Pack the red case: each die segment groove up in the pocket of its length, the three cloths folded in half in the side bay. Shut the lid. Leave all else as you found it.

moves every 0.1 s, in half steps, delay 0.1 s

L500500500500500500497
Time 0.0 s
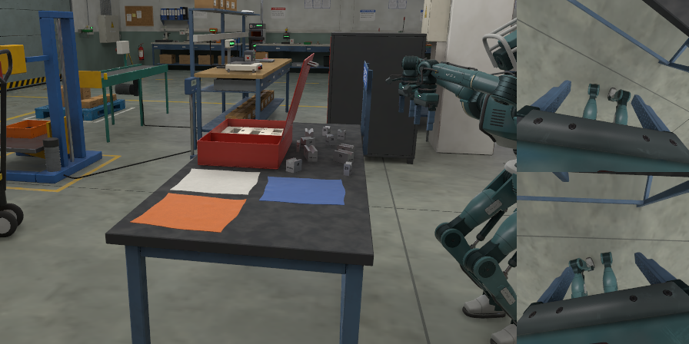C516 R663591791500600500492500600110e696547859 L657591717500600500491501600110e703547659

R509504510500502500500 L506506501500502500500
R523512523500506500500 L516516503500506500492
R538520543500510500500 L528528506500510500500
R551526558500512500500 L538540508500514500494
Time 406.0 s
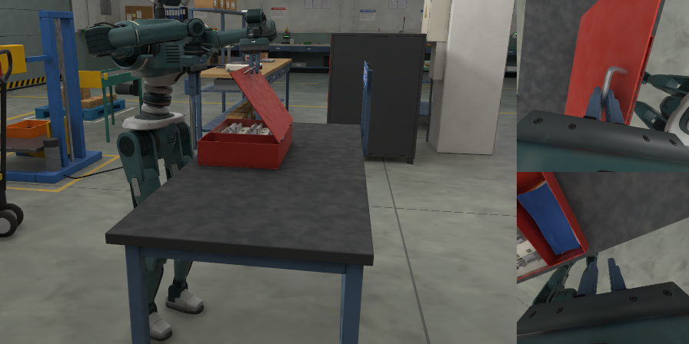C516 R447555678500600500466500406020e380511645 L497544746499596472402505518010e510504834

L460524506
L469520506500500500500
L476514505
L486508502
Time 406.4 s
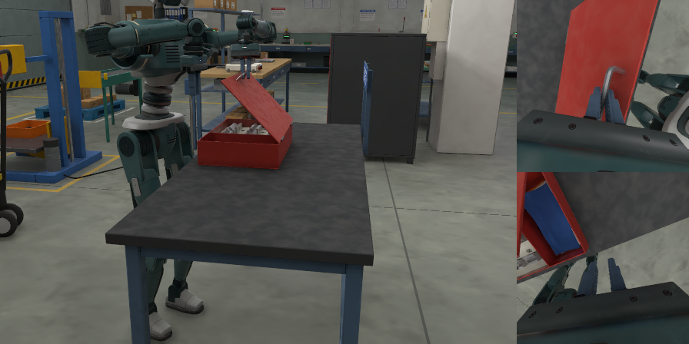C516 R447555678500600500466500406020e380511645 L488550748500596472402505518010e510506834

hold
hold
hold
L496502500
L491506500
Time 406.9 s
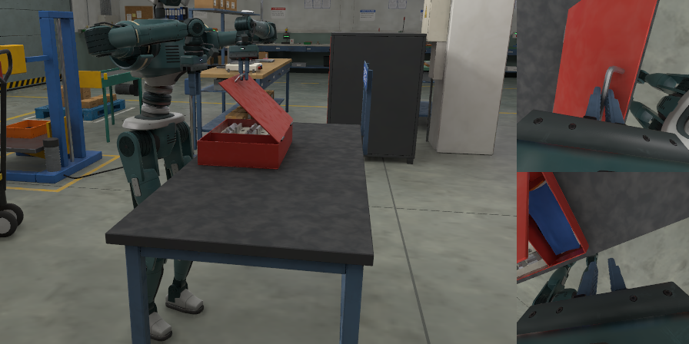C516 R447555678500600500466500406020e380511645 L487551748500596472402505518010e511506834

L484512502
L479518504500500500500
L472524505
L470528504
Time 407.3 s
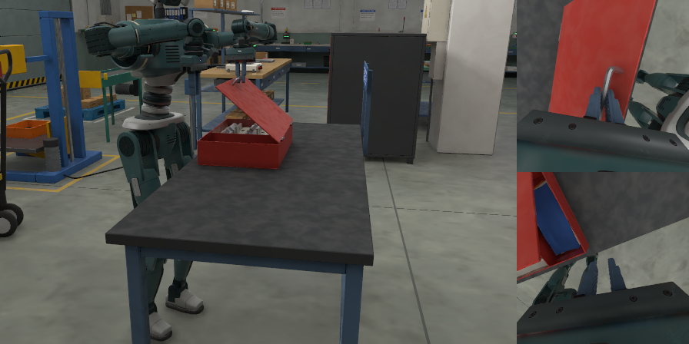C516 R447555678500600500466500406020e380511645 L483554749501596471402506518010e511507834

L467532505500500500500e502508490
L467536505e501506487
L467538505
L470538504
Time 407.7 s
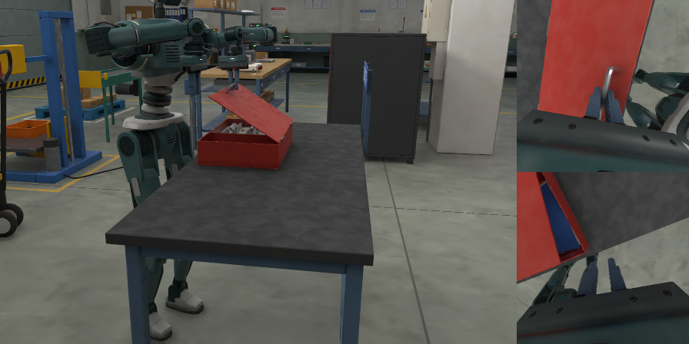C516 R447555678500600500466500406020e380511645 L476562750501596471402507518010e511509832

L470538504500500500500
L472540505
L472540503
L474542504500500500500
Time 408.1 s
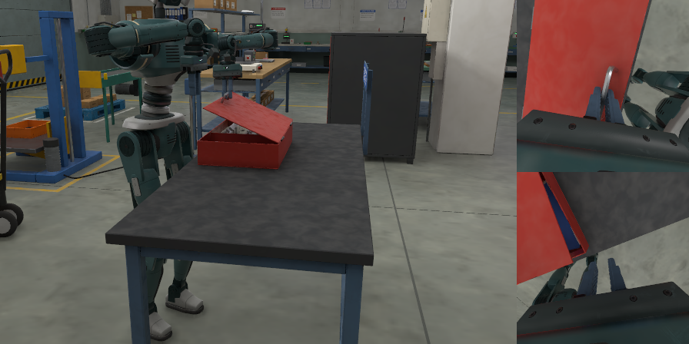C516 R447555678500600500466500406020e380511645 L470569751502596471402507518010e512513829

L475542502
L477544503
L478544501500500500500
L479544502
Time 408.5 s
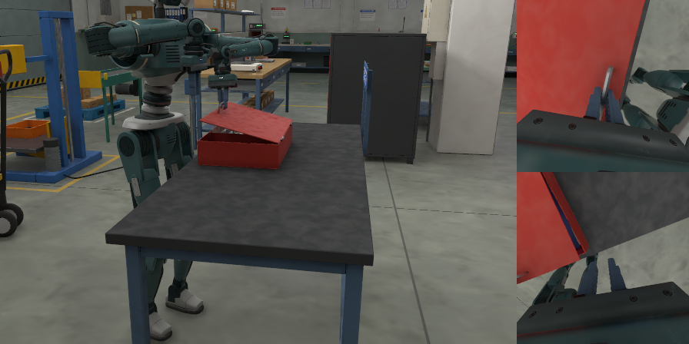C516 R447555678500600500466500406020e380511645 L465580752502596471402508518010e512520825

L482540501
L485538500e497522488
L487532501500500500500e497518488
L487528499e497518488
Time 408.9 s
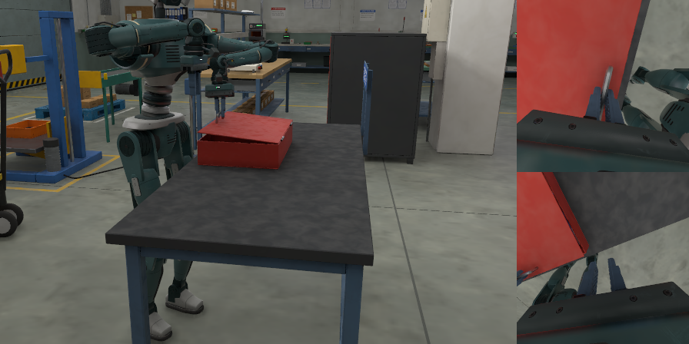C516 R447555678500600500466500406020e380511645 L462590752503596471402509518010e512526823

L489524500
L489520500
L490516498
L490512498
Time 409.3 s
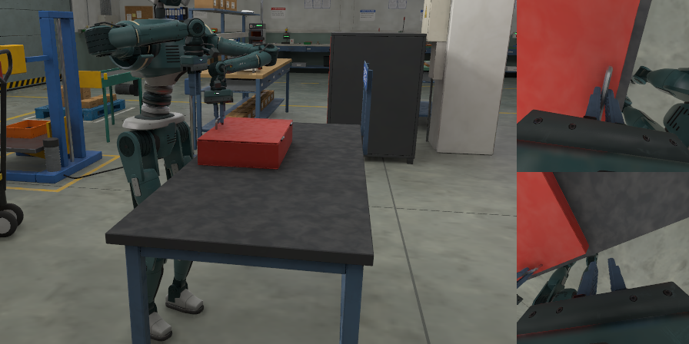C516 R447555678500600500466500406020e380511645 L461595753504596471402509518010e511530821

L489516500
L489520500
L489522500
L489524500
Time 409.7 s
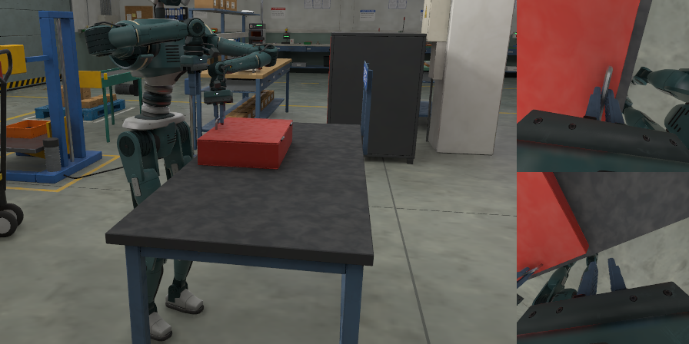C516 R447555678500600500466500406020e380511645 L461595752504595470402510518010e511530821

hold
hold
L494510499
L498502499503500503530
L498500499
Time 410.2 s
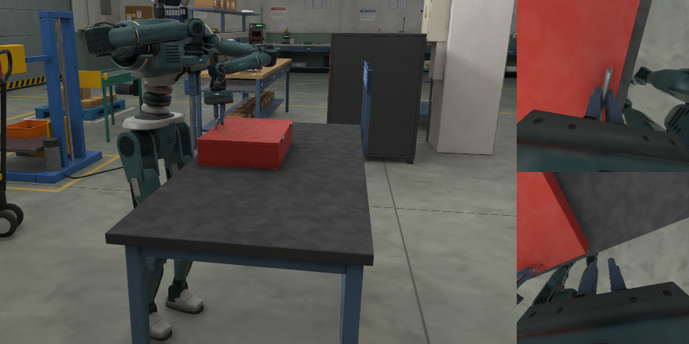C516 R447555678500600500466500406020e380511645 L461595752504595470402509518010e511530822

hold
hold
hold
hold
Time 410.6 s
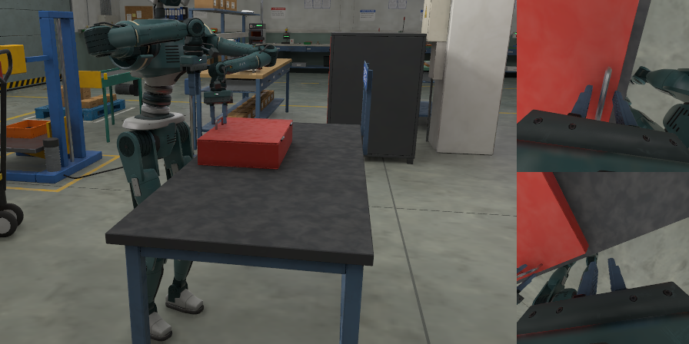C516 R447555678500600500466500406020e380511645 L461595752503596471402509518040e511530821

hold
hold
R499500497500500500515 L502486501
R498500495500500500536 L502470501501500498505
R497500492 L502452501
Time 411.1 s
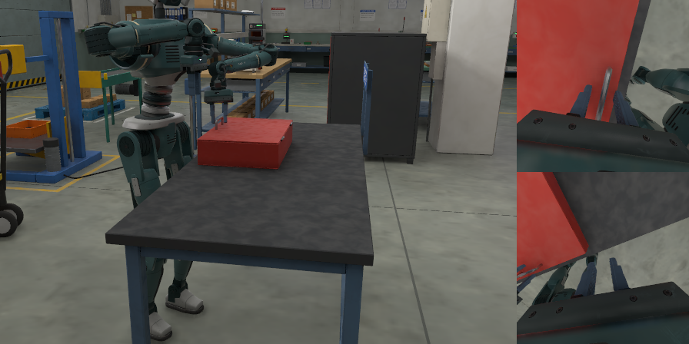C516 R447555678500600500466500406030e380511645 L461593752503596471402509518040e511530822

R498500490500500500534 L503442499502500501515
R499500488 L510438498505500502500
R499500488500500500528 L516438498510500502520e503444497
R497502488 L522438499514500502500
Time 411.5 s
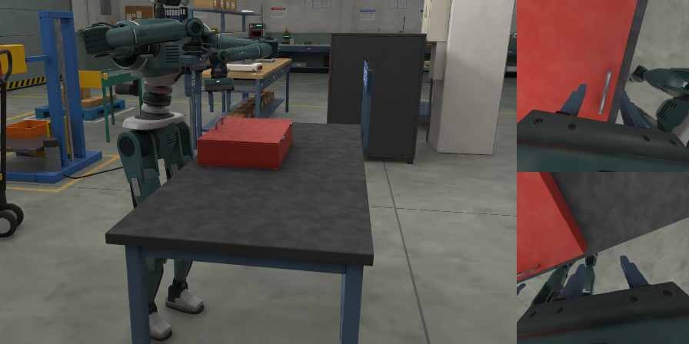C516 R447555676500600500466500406066e378511645 L463581752503596474402508518063e512522822

R497500488500500500522 L524438500516498503521
R499500488 L524440500514498504500
R498500490500500500516 L525442498514500504520
R496500489 L525442498514500502500
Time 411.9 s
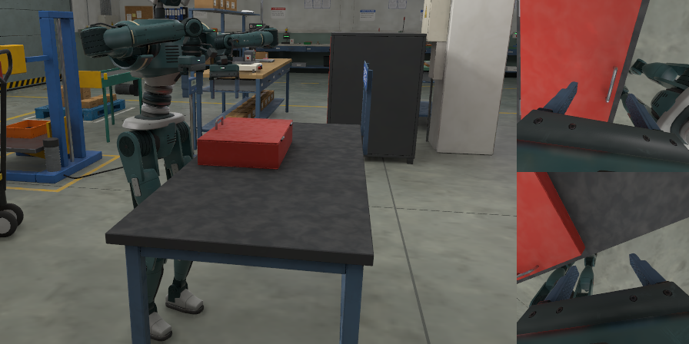C516 R446555673500600500466500406097e377511645 L468568752501599484402504518092e512512822

R497500488500500500509 L523442497514500502513
R498500490 L519452497513500501500
R499500493 L513468499508500501500
L508484501
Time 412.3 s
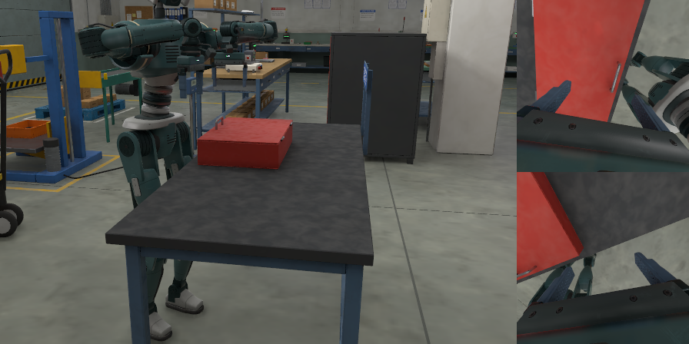C516 R446555671500600500466500406110e375512645 L472558752499600493402501518110e511505820

hold
hold
hold
hold
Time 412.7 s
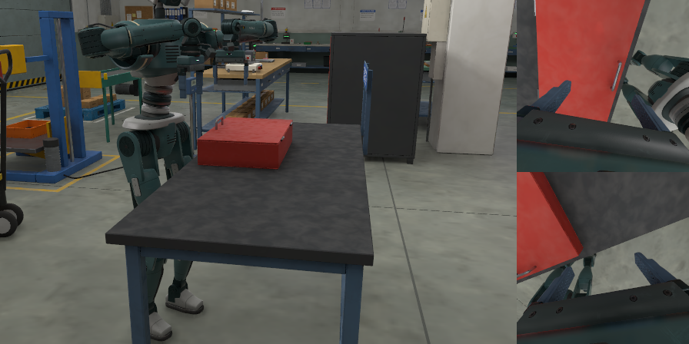C516 R446555670500600500466500406110e375512645 L473556752499600494402500518110e511504820

hold
L500500500
hold
hold
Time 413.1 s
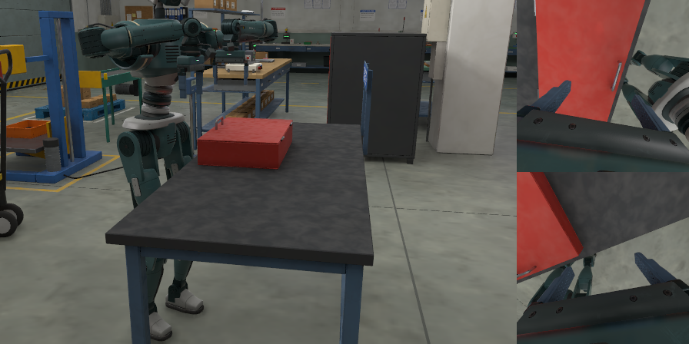C516 R446555671500600500467500406110e375512645 L473556752499600494402500518110e511504820

hold
hold
hold
hold
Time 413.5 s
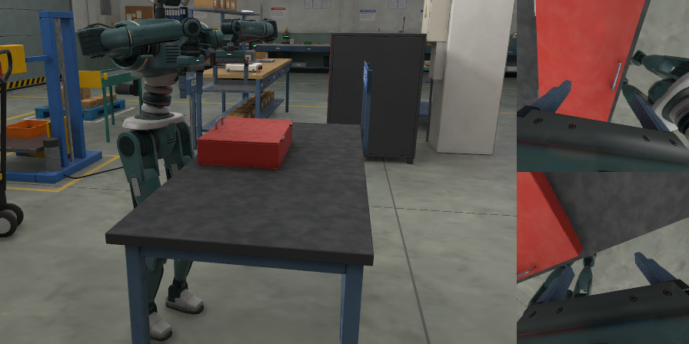C516 R446555671500600500467500406110e375512645 L473556752499600494402500518110e511504820

done
